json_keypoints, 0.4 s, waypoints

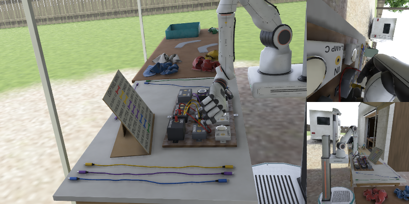R 430 347 61, 75 36 -55, -43 90 0, 6, tips 24 47 155, 25 85 157, 9 63 92, -14 60 81, -31 59 74. Base. Camera 318 1668 687, 21 -91 -36, -98 -18 -11
{"arm": {"points": [339.6, 303.8, 127.0, 435.8, 335.7, 61.3, 424.6, 358.8, 61.3], "thumb": [24.2, 47.2, 154.8], "index": [25.1, 85.4, 157.2], "middle": [9.2, 63.0, 91.9], "ring": [-14.0, 60.4, 80.9], "little": [-31.4, 59.0, 73.5]}, "base": [0.0, 0.0, 0.000]}

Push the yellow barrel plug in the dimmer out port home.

{"arm": {"points": [341.1, 304.4, 127.2, 437.2, 336.5, 61.5, 426.2, 359.2, 61.5], "thumb": [24.2, 47.7, 154.8], "index": [24.9, 85.4, 156.3], "middle": [9.2, 62.7, 100.5], "ring": [-13.9, 57.4, 93.0], "little": [-30.5, 55.4, 84.1]}}
